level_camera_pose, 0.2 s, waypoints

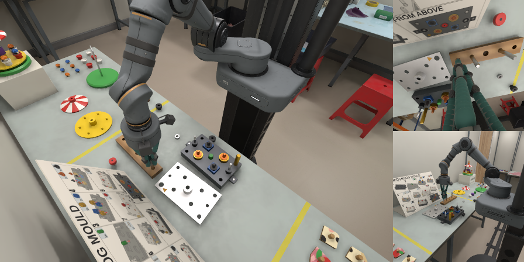R -137 587 340, 0 100 0, -98 0 22, 10. Base. Camera 657, 3 78 63, 100 -3 0
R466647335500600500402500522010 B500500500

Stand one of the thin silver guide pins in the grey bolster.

R466643335500600500402500522000
